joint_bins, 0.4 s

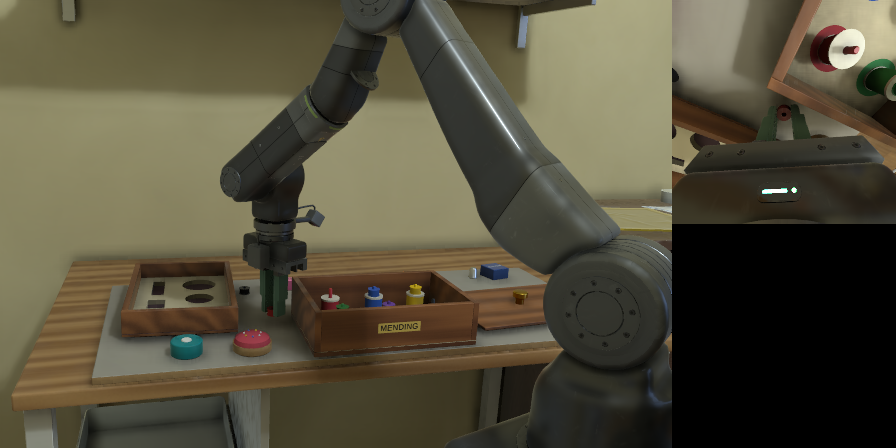R joints -20 50 78 0 52 95, 603 124 44, 0 0 -100, -97 -26 0, 19. Torso joints 453. Base. Camera -307 580 421, 82 -52 -22, -53 -85 4

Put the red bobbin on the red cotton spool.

134 104 131 128 149 116 22 128 128 128 128
